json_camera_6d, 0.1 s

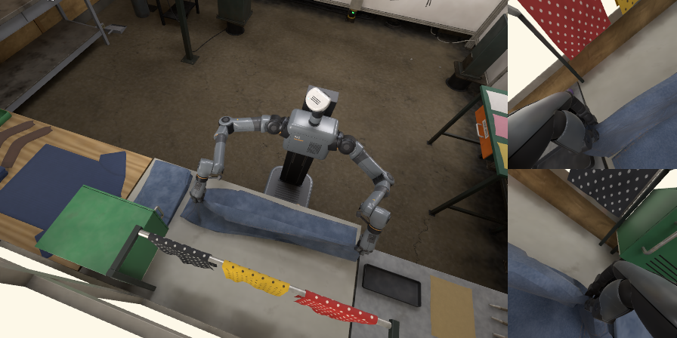R -295 168 1423, -4 51 86, -47 75 -47, 0, tips 18 43 122, 24 58 125, 6 59 125, -13 50 121. L 533 396 1285, -5 50 87, 31 -82 49, 0, tips 17 -44 121, 24 -57 125, 6 -55 124, -13 -50 121. Base. Camera 2290, 5 -51 -86
{"right": {"position": [-0.295, 0.168, 1.423], "rotation": [0.883, 0.421, -0.206, -0.467, 0.752, -0.466], "gripper": 0.000, "thumb": [0.018, 0.043, 0.122], "index": [0.024, 0.058, 0.125], "middle": [0.006, 0.059, 0.125], "ring": [-0.013, 0.050, 0.121]}, "left": {"position": [0.533, 0.396, 1.285], "rotation": [-0.951, -0.289, 0.113, 0.307, -0.818, 0.487], "gripper": 0.000, "thumb": [0.017, -0.044, 0.121], "index": [0.024, -0.057, 0.125], "middle": [0.006, -0.055, 0.124], "ring": [-0.013, -0.050, 0.121]}, "base": [0.000, 0.000, 0.000]}

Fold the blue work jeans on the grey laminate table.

{"right": {"position": [-0.296, 0.167, 1.423], "rotation": [0.883, 0.423, -0.205, -0.468, 0.750, -0.467], "gripper": 0.000, "thumb": [0.023, 0.076, 0.102], "index": [0.022, 0.032, 0.112], "middle": [0.006, 0.045, 0.118], "ring": [-0.013, 0.051, 0.121]}, "left": {"position": [0.534, 0.396, 1.284], "rotation": [-0.951, -0.288, 0.111, 0.305, -0.816, 0.491], "gripper": 0.000, "thumb": [0.022, -0.075, 0.103], "index": [0.022, -0.033, 0.113], "middle": [0.006, -0.045, 0.119], "ring": [-0.013, -0.050, 0.121]}, "base": [0.000, 0.000, 0.000]}
